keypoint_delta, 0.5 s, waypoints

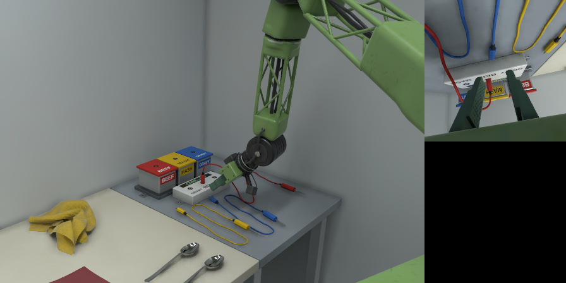R 29 603 1276, -56 71 43, -61 0 -79, 38. Base. Camera 662, 1 34 94, 100 -3 0

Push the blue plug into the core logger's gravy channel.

R491552505480500478504500498 B500500500
